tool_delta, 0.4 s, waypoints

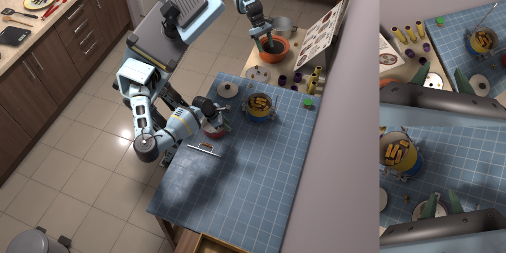R 74 1252 866, 53 85 4, 8 0 -100, 30. L 310 1170 1298, 31 79 -52, -86 1 -51, 60. Base. Camera 1376, -7 82 57, 100 9 0

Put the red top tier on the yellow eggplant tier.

R431494501509505486500 L500500500500500500500 B500500500
